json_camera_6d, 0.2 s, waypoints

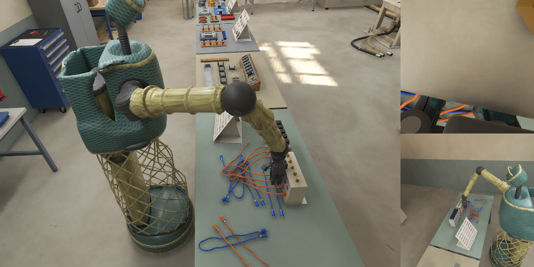R 403 248 1346, 11 76 64, 1 65 -76, 19. Base. Camera 1141, -5 -76 -65
{"arm": {"position": [0.403, 0.248, 1.346], "rotation": [0.993, -0.091, -0.070, 0.005, 0.645, -0.764], "gripper": 0.019}, "base": [0.000, 0.000, 0.000]}

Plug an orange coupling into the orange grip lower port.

{"arm": {"position": [0.403, 0.248, 1.346], "rotation": [0.993, -0.092, -0.070, 0.006, 0.646, -0.764], "gripper": 0.028}, "base": [0.000, 0.000, 0.000]}
